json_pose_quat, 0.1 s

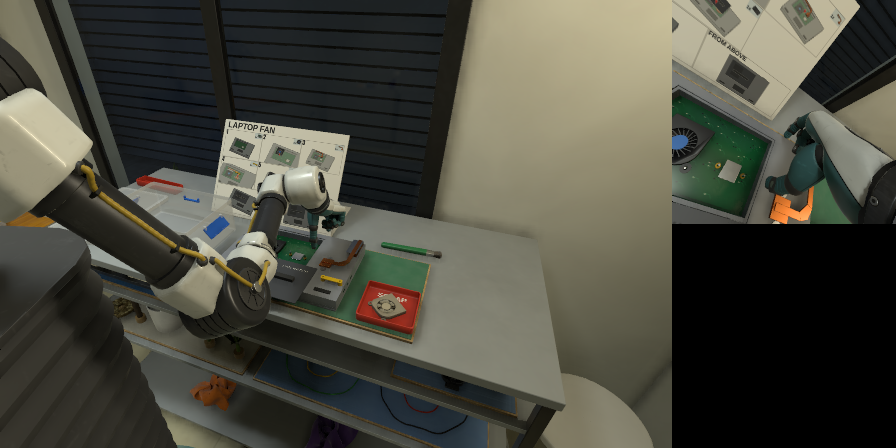R 484 -446 882, 0 1 -100, 93 -37 0, 46, tips 15 5 124, 15 88 125, 6 44 75, -10 40 66, -21 39 59. Base. Camera -274 -514 1406, 84 3 -54, 5 -100 1
{"arm": {"position": [0.484, -0.446, 0.882], "rotation": [0.003, -0.826, -0.563, -0.005], "gripper": 0.046, "thumb": [0.015, 0.005, 0.124], "index": [0.015, 0.088, 0.125], "middle": [0.006, 0.044, 0.075], "ring": [-0.010, 0.040, 0.066], "little": [-0.021, 0.039, 0.059]}, "base": [0.000, 0.000, 0.000]}

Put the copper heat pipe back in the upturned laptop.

{"arm": {"position": [0.478, -0.504, 0.882], "rotation": [-0.002, -0.834, -0.552, -0.002], "middle": [0.007, 0.044, 0.074], "little": [-0.021, 0.039, 0.060]}}
